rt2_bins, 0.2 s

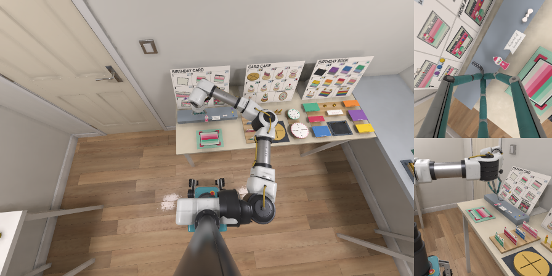R 648 45 117, 30 2 -95, -95 -7 -30, 1, tips 0 -8 199, 6 4 199, -5 3 200. Base. Camera 113 -5 984, 36 0 -93, -2 -100 0

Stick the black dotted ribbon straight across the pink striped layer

0 138 129 137 127 142 128 255 128 128 128 128 128 128 128 128 128 128 128 128
